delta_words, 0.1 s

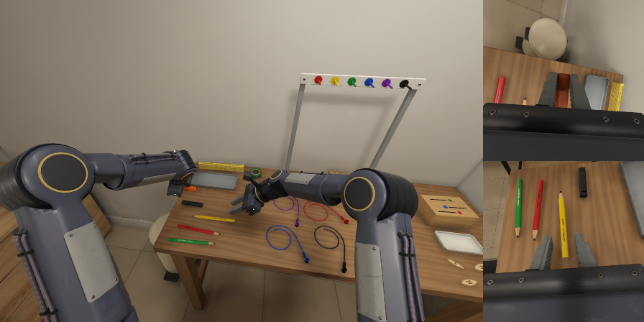R -30 622 495, -73 67 10, 14 0 99, 32. L -253 571 551, -36 84 41, 6 -42 91, 18. Camera 709, 0 63 78, 100 0 0

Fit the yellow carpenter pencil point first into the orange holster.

R left 6 down 20 L right 0 close 18
